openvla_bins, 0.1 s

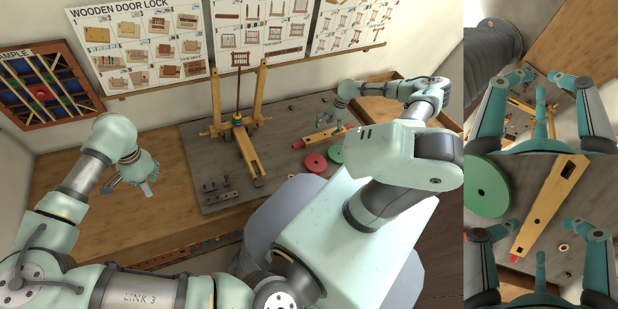R 478 -139 1159, -2 56 83, -36 -78 52, 77, tips 0 -47 146, 40 23 147, -41 23 146. L -248 87 681, -1 56 83, -100 -2 0, 27, tips 0 22 146, 19 -11 146, -19 -11 146. Base. Camera 1780, 2 -56 -83

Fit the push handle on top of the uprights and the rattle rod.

128 131 132 128 128 128 139 128 128 128 128 128 128 128 128 128 128 128 128 128 128 128 49 128 128 128 128 128 128 128 128 128 128 128 128
